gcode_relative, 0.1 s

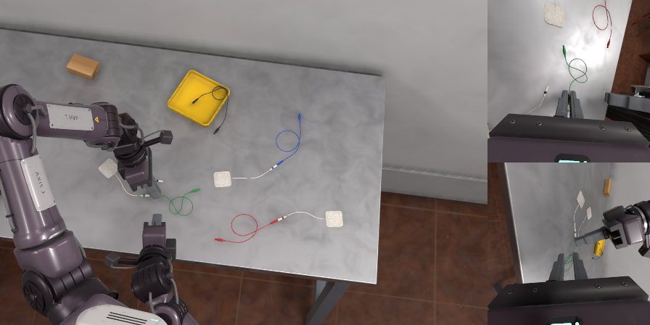R 321 291 55, 53 61 -60, 40 44 80, 16. L 371 362 31, 3 -48 -88, -56 -73 38, 4. Camera 62 -177 1634, 29 26 -92, 74 -67 4

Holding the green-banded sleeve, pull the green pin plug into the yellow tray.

T2 G91 G1 X0.7 Y-7.4 Z0.9 A-1.2 B2.5 C2.7 S0.1
